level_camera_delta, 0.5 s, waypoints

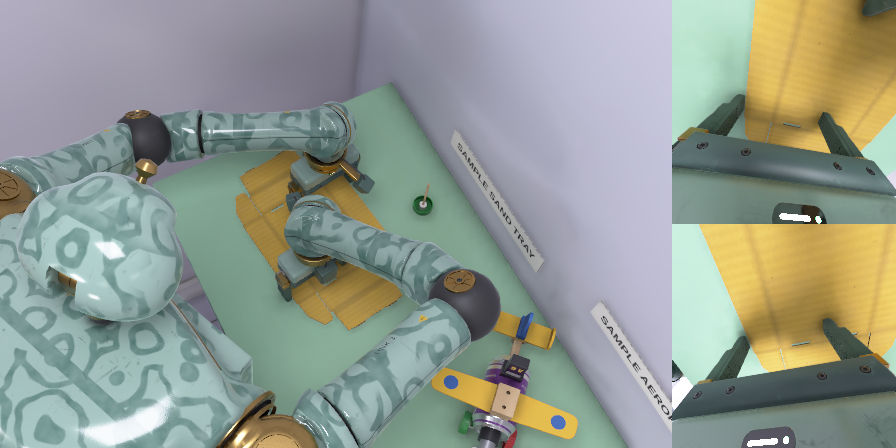R 9 1370 545, 1 100 1, 81 -2 58, 103. L 24 1369 708, -1 100 0, -81 -1 -58, 103. Base. Camera 1383, 3 90 43, 100 -3 0

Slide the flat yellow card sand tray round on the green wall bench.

R484504485500472501501 L445505485500473500500 B500500500
